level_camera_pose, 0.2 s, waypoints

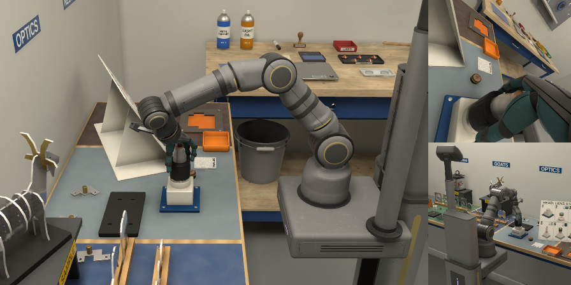R -84 672 1153, 0 100 -1, 61 1 79, 71, tips 13 -3 104, 18 81 105, 3 81 105. Base. Camera 1648, 1 47 88, 100 -1 0
R479668538500600499561501579071t500500500i500500500m500500500 B500500500

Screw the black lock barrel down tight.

R479668538500600500452500587072m500499500
